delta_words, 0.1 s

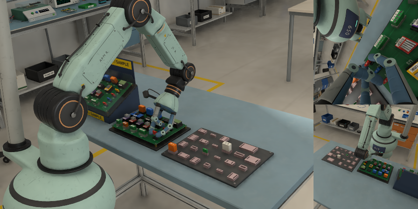R -75 692 1243, -49 69 -52, 50 72 48, 26, tips 0 29 103, 15 7 148, -17 8 148. Base. Camera 740, -4 43 90, 100 9 0

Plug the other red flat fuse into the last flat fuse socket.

R down 1 tipaway 1 close 15t500500500i495500498m504500499 B500500500
